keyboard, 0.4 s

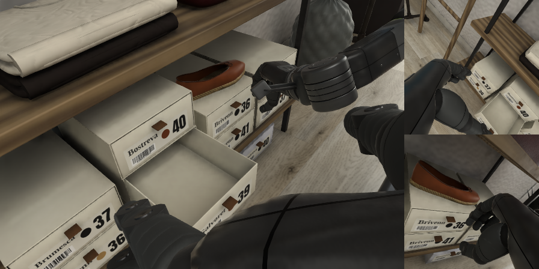R 111 396 551, -19 92 35, -19 -38 90, 28, tips 15 25 124, 21 68 126, 4 68 125, -12 69 122, -28 71 109. L 18 106 87, -13 58 80, 92 -23 32, 96, tips 15 12 123, 21 -106 124, 4 -106 125, -13 -107 122, -28 -104 102. Camera 654, -4 67 74, 100 6 0

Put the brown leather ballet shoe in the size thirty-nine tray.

R> a3 r10 w36 i10 q9 l9 x1
